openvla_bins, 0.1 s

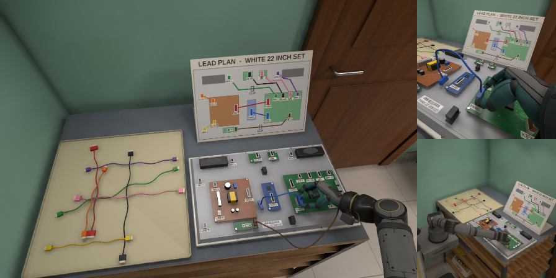R 280 180 731, -62 49 61, -16 -84 52, 12, tips 14 22 104, 14 55 105, 6 38 53. Base. Camera 1601, 0 -59 -81

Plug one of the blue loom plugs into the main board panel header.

128 128 128 129 128 128 0 128 128 128 128 128 128 128 128 128 128 128 128
